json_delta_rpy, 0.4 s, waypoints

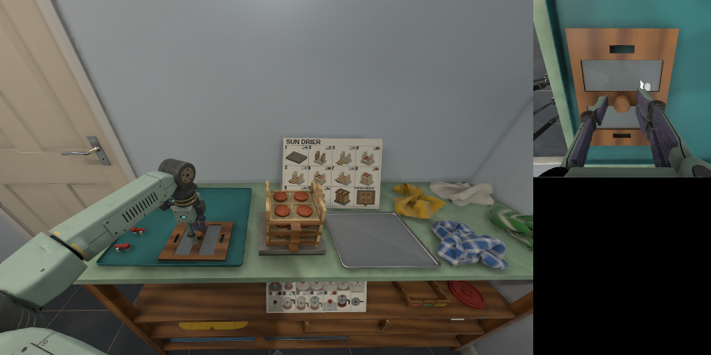R 660 230 43, 0 0 -100, 100 -3 0, 45. Base. Camera 245 -2 541, 84 -2 -55, -2 -100 0

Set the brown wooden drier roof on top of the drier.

{"arm": {"position": {"x": 0.2, "y": 0.0, "z": -7.7}, "rotation": {"roll": 0.0, "pitch": -0.1, "yaw": 0.0}}, "base": {"forward": 0.0, "left": -0.3, "turn_left": 0.0}}
